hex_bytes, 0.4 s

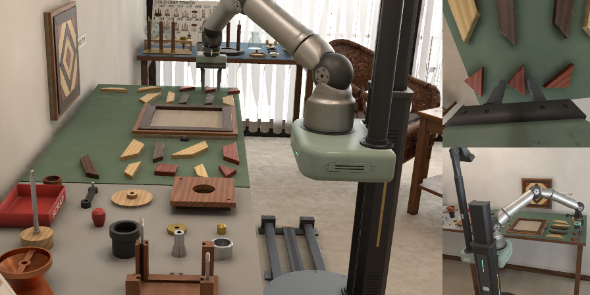R -24 548 2280, 0 100 0, -100 0 4, 48. Base. Camera 569, 1 33 94, 100 -3 0

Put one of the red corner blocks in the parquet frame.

800801805800800800FF4800800800
